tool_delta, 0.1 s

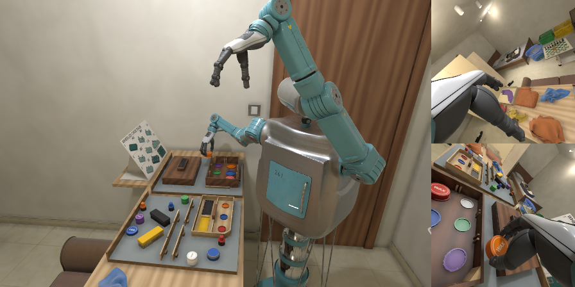R -57 721 1556, -1 100 0, -66 0 -75, 46, tips 15 16 124, 24 76 125, 7 78 125. L 41 122 705, -15 98 -12, 76 19 62, 96, tips 15 12 123, 21 -106 124, 4 -106 125. Base. Camera 847, 0 39 92, 100 1 0

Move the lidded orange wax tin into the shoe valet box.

R540463504501501502485t501520496i499490499m500490498 L500500500 B500500500
